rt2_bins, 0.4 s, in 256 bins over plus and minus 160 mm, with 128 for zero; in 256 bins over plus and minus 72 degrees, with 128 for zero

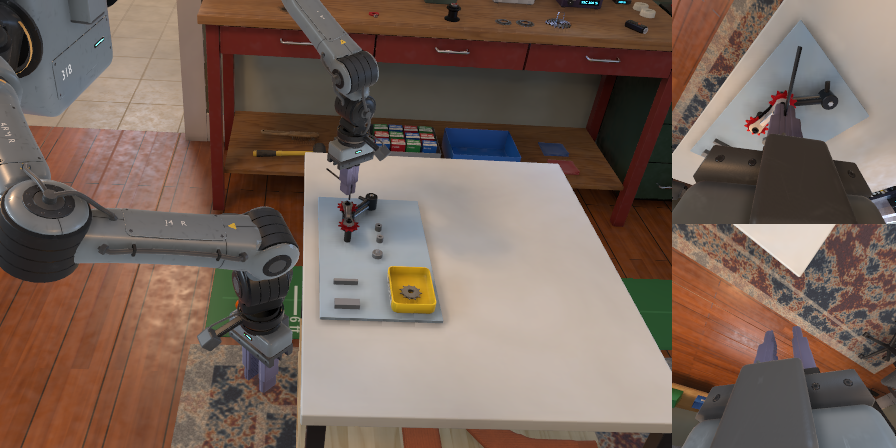R 480 -343 110, 0 0 -100, 81 -59 0, 25. L 553 254 105, 0 1 -100, 72 69 1, 3. Base. Camera 642 -1099 984, -6 81 -59, 99 13 7

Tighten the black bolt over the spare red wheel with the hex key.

0 128 128 128 128 128 128 187 131 117 136 127 128 213 255 128 128 128
